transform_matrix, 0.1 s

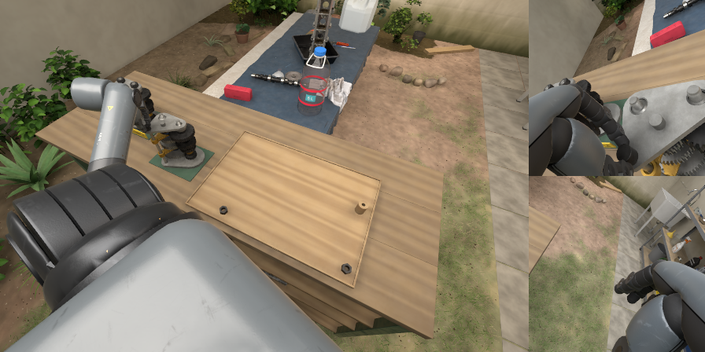R 486 -381 331, 0 0 -100, 100 0 0, 96, tips 17 -13 122, 29 106 123, 6 107 125, -18 107 121. L 258 736 209, 2 2 -100, -63 -78 -3, 6, tips 16 -30 123, 25 -60 125, 6 -45 63, -14 -43 56. Base. Head 43 54. Camera 103 50 721, 43 40 -81, 68 -73 0
right matrix: -0.001 1.000 0.000 0.486 1.000 0.001 0.000 -0.381 0.000 0.000 -1.000 0.331; gripper: 0.096; thumb: 0.017 -0.013 0.122; index: 0.029 0.106 0.123; middle: 0.006 0.107 0.125; ring: -0.018 0.107 0.121
left matrix: 0.777 -0.629 0.018 0.258 -0.629 -0.777 0.020 0.736 0.002 -0.027 -1.000 0.209; gripper: 0.006; thumb: 0.016 -0.030 0.123; index: 0.025 -0.060 0.125; middle: 0.006 -0.045 0.063; ring: -0.014 -0.043 0.056
base: 0.000 0.000 0.000
head: 0.752 0.941

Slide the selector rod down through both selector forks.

right matrix: -0.001 1.000 0.000 0.486 1.000 0.001 0.000 -0.380 0.000 0.000 -1.000 0.331
left matrix: 0.777 -0.629 0.018 0.258 -0.629 -0.777 0.019 0.737 0.002 -0.026 -1.000 0.210; gripper: 0.007; thumb: 0.016 -0.029 0.123; index: 0.025 -0.061 0.125; ring: -0.013 -0.042 0.057
